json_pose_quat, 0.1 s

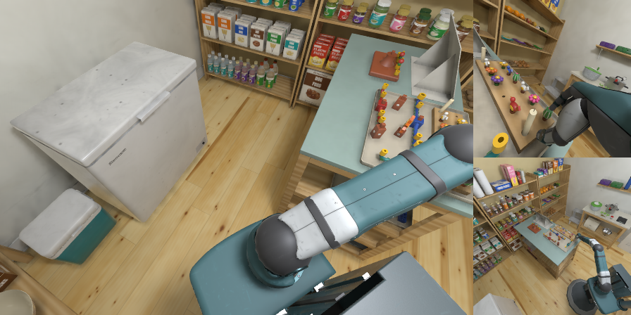R -30 -753 109, 22 -33 -92, -50 -85 19, 29, tips 15 16 125, 15 77 126, 6 43 74. Base. Head -29 54. Camera 4 138 768, 51 -28 -81, -48 -88 0
{"arm": {"position": [-0.030, -0.753, 0.109], "rotation": [0.136, 0.950, -0.239, 0.150], "gripper": 0.029, "thumb": [0.015, 0.016, 0.125], "index": [0.015, 0.077, 0.126], "middle": [0.006, 0.043, 0.074]}, "base": [0.000, 0.000, 0.000], "head": [-0.500, 0.951]}

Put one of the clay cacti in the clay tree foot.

{"arm": {"position": [-0.056, -0.782, 0.104], "rotation": [0.142, 0.946, -0.251, 0.148], "thumb": [0.015, 0.016, 0.124], "index": [0.015, 0.078, 0.126]}, "head": [-0.498, 0.950]}
